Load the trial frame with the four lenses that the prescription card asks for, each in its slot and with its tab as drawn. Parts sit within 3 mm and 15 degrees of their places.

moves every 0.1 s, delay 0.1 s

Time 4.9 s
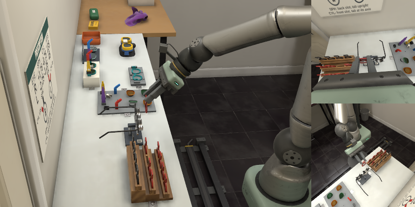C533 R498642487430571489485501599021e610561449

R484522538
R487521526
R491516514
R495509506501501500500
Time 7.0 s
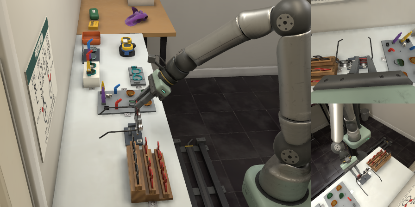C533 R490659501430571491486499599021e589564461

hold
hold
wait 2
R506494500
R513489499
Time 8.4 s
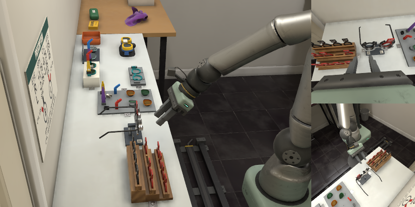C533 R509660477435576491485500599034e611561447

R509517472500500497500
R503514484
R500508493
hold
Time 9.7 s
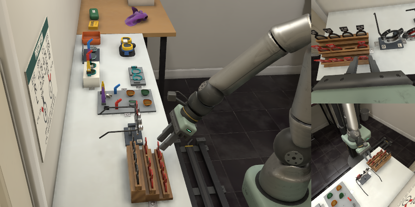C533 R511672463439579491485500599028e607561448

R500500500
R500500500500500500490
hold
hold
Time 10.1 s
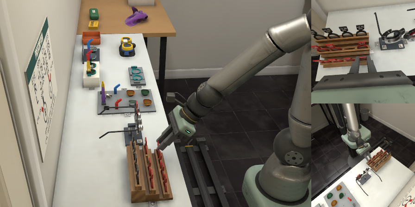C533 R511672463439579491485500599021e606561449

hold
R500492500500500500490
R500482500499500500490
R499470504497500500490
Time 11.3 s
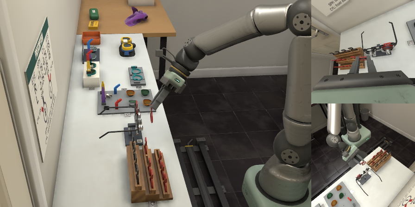C533 R503650486444572459486541590021e597562457

R485499539481500497500
R483505538481500497500e462523545
R483511534483500498500
R487514522488501499500
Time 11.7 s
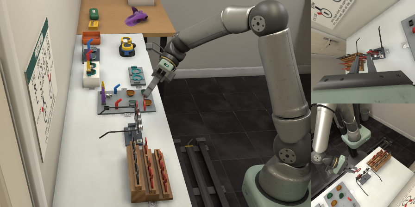C533 R497651503447560440489565575021e579570474

R491514510493501499500
R496508503
hold
R500500499
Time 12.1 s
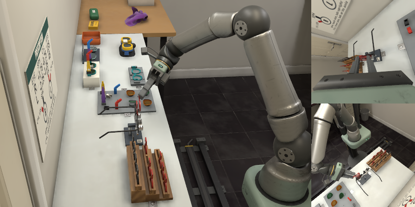C533 R493655508447555435490572569021e572577484

hold
hold
R499502499
R498504499
R498507499
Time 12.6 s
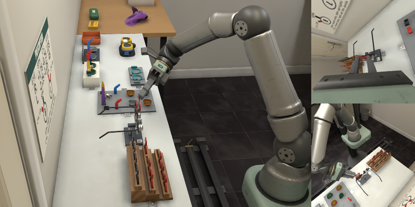C533 R493655507447555435490572569021e571577484

R499509500
R500510500
R500509500
R500507500
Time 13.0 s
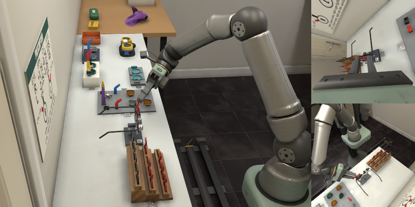C533 R493659507447555435490572569021e570578485

R500506500
hold
hold
hold
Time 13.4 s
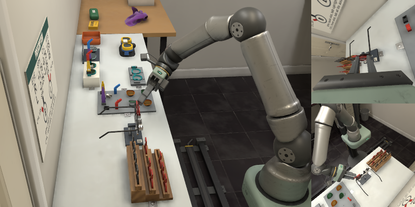C533 R493661507447555435490572569021e569579486

R500500500500500500500
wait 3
R500500500500500500510
R500500500500500500507
hold
hold
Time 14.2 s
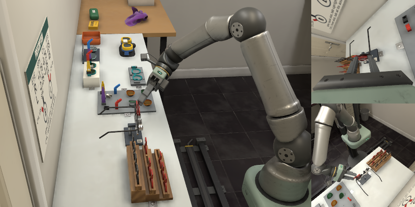C533 R493661507447555435490572569030e569579486

hold
hold
R503496504
R506493507
R509491503
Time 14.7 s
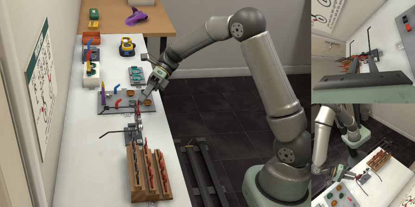C533 R493660509447555435490572569028e570579486

R509490494502500501506
R507489479506500502500
R506490465510501503500
R505492456513501504500
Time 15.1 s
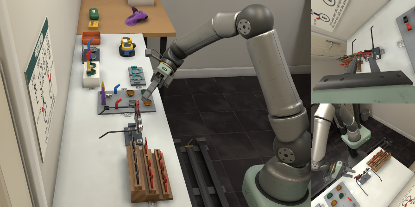C533 R497656505446556438489569572034e574574481

R504494454514501504500
R502496454515501504500
R502498453515501504500
R502499453515501505500
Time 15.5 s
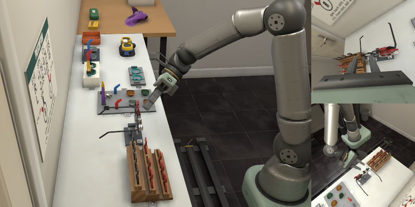C533 R498653483440565454486549586034e592564460

R501499453515500505500
R500500453515500504500
R500502453515501504500
R500503454515501505500
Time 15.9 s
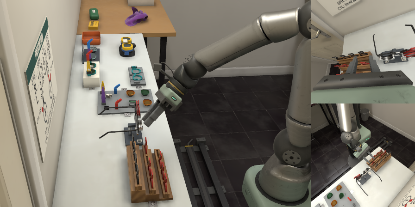C533 R499653464436569467484530594034e603561451

R499504455515501505500
R498506458513501504500
R497508463511501503500
R496508475507501503500
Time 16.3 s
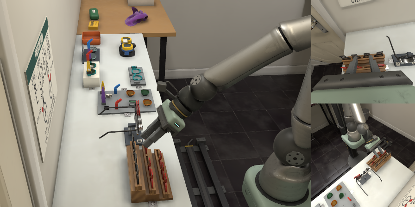C533 R498655444430570484485507599034e612561445

R496507486503500501500
R498504495
R500501498500500500500
R500500500
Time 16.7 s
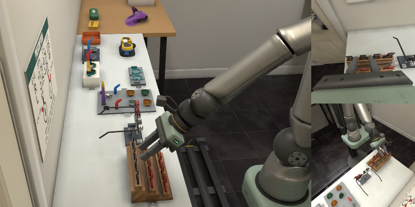C533 R497658437429570489485500599034e610561446

hold
hold
R496504499
R492508499499500501500
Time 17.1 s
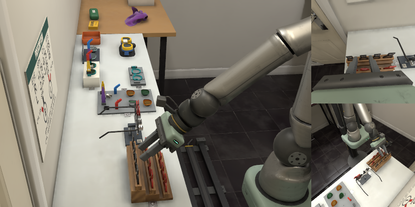C533 R497658437429570489485500599034e609561446

R491509499
R494507499500500501494
R496504499
R498502500
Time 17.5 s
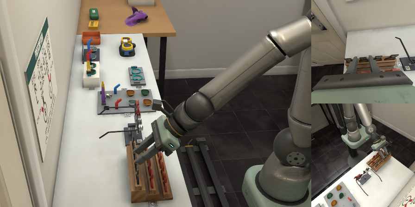C533 R494662436429569489485501599028e603561446

hold
hold
hold
R500500500500500500490
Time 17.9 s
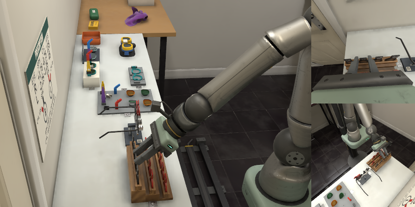C533 R493662436429569489485501599028e603561446

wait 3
R500500500500500500496
R500500500500500500505
hold
hold
R500495500
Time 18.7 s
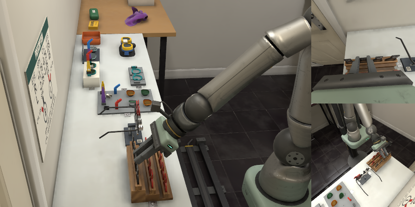C533 R493662436429569489485501599021e603561446

R500489500
R500486499
R500486500
R500486502
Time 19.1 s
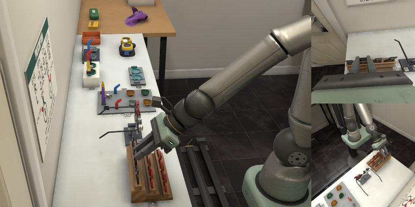C533 R493658436428569489485501599021e606561446

R501486503
R501487503
R501487502
R502485505
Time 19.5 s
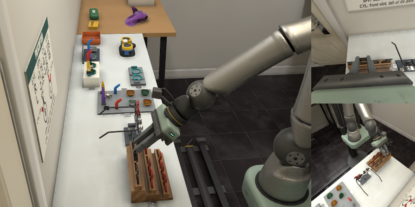C533 R494652437429569489485501599021e611561444

R505477517
R508471530
R508475540
R507484545
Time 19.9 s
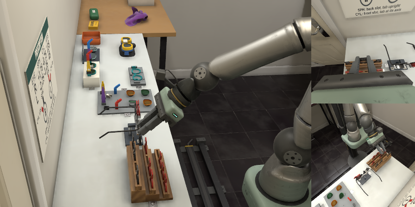C533 R496641447429569489485501599021e618562441

R504494548
R502502549
R498512547
R495519544
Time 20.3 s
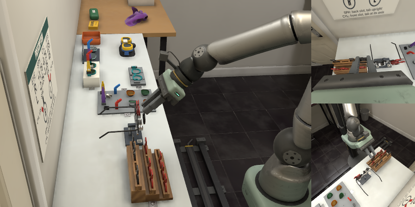C533 R497641470429569488485501599021e614561445

R493524538
R492525530
R493521519501501500500
R495515509
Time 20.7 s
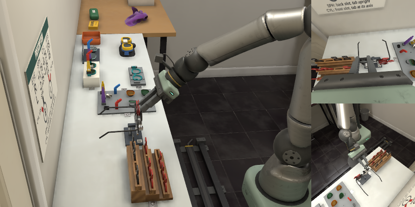C533 R495650483429569489485501599021e604561451

R498507503
hold
hold
hold
R499502500499500500500
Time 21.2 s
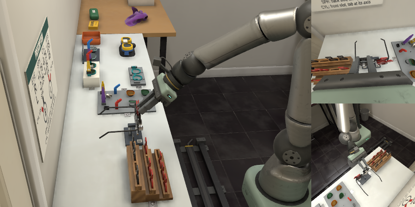C533 R494653484429569490486500599021e601562453

R498504500
R498506500499500501500
R499508499
R500510500
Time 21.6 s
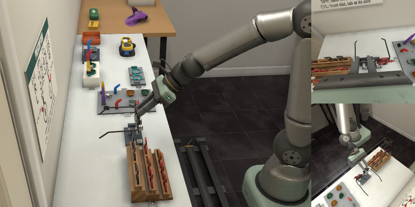C533 R493655484428568489486501599021e598562454

R500509500
R500507500
R500506500
hold
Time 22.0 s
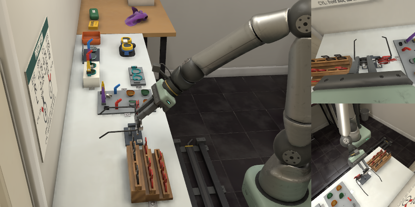C533 R493658484428568489486502599021e597562455

hold
hold
R500501500500500499510
R500501500500500499507
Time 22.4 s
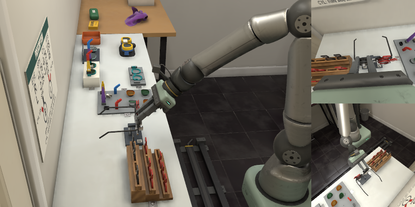C533 R493659484428568488486502599026e596562455

hold
hold
hold
hold
R505495500
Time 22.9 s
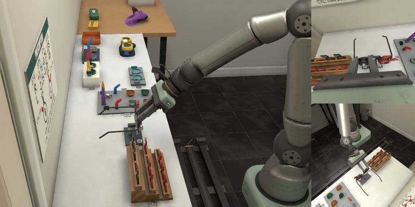C533 R493659484428569488486502599028e596562455

R510492500
R513493493500500499500
R514497484500499498506
R519502471501499496500
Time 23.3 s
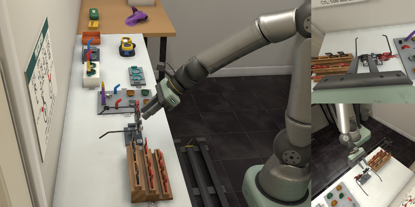C533 R497656482429570488486502599028e601562453

R522505461501500494500
R523507456501500493500
R523509455502500493500
R522510455502500493500
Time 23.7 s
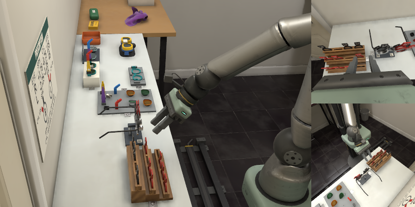C533 R507659465435576489485501599034e612561446

R521511455501500493500
R519513458501500493500
R515514463501500494500
R509513473500500495500
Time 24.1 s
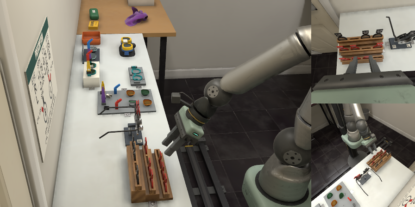C533 R516664446443582492485500599034e621562440

R504511484
R501506494
R500502498
hold
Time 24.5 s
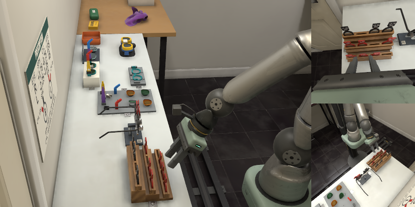C533 R517668440446584492485500599034e620562438

hold
R497504500
R494509499500500500497
R492511499
R494509499500500500497
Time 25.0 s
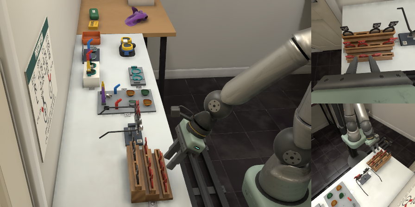C533 R516670440446584491485501599031e616562440

R497505500
R499502500
hold
hold
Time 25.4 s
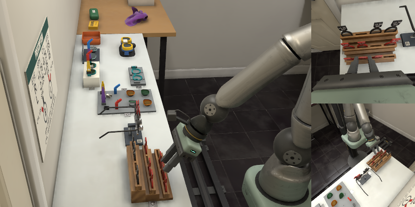C533 R514672439446584491485501599028e612561442

R500500500500500500490
hold
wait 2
R500500500500500500495
Re500500494
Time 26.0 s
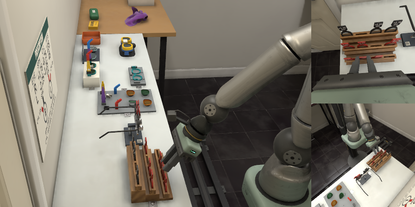C533 R514672439446584491485501599021e612561442

hold
Re500501491
hold
Re500501489
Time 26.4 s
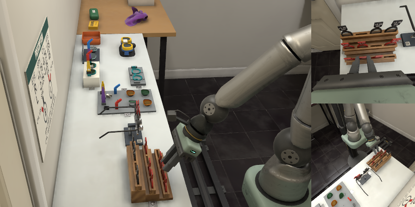C533 R514672439446584491485501599021e612562439

Re500501486
Re500502487
Re500502487
Re500502485
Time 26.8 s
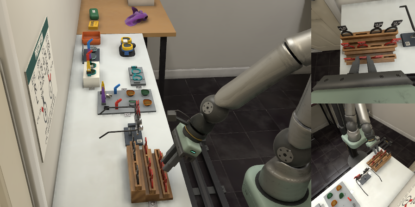C533 R514672439446584492485501599021e612562434

Re499503483
R500498500500500500490e500504480
R500491500e506506475
R500482501e513509469
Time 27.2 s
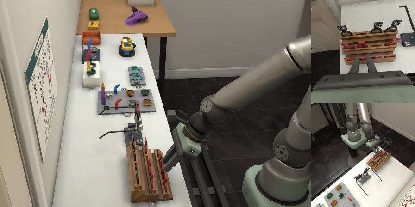C533 R514672439446584491485501599021e612563427

R500470503503500500500e518515458
R497461507506500501500e516522446
R494464515511500502500e507522451
R491471523516500502500
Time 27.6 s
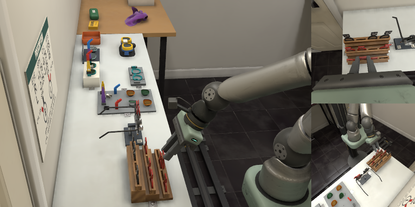C533 R514660441445584495485496599021e619570408

R489478529518500502500
R487484532519500503500
R486489535519500503500
R487494535519500503500
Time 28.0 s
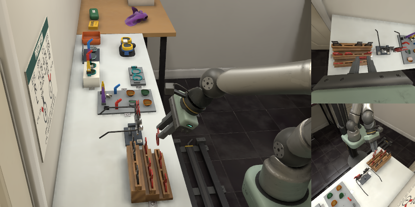C533 R509649453443580517486470594021e616575398

R486499536519500503500
R485504536518501503500
R485509535518501503500
R486513532517500503500
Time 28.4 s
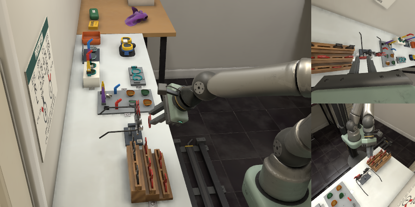C533 R503649469440570538488445582021e608575398

R490514522512500502500
R493513512506500501500
R496507504
hold
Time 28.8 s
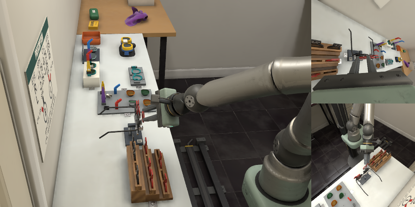C533 R498654479438560550490430571021e598572405

hold
R498502500502500501500
R497505501503499501500
R498507500
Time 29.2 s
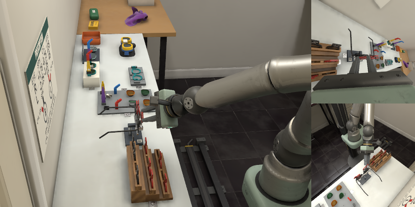C533 R497655479437558551490428569021e596571407

R499508500
R500510500
R500510501
R500508500
